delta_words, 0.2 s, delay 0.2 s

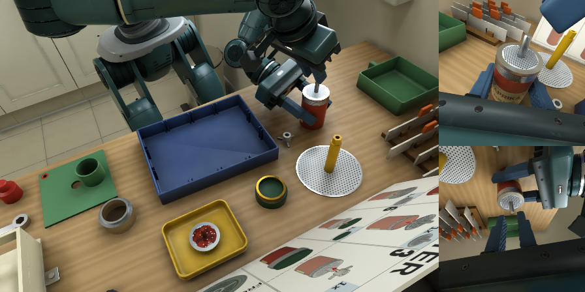R 139 359 480, 38 88 27, -60 2 80, 19. L 158 458 484, 71 30 -63, -66 1 -75, 50. Camera 496, -7 75 66, 100 10 0

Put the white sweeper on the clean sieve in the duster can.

R left 43 down 37 near 36 tipnear 14 ccw 23 tipleft 12 open 13 L right 0 tipaway 0 close 12
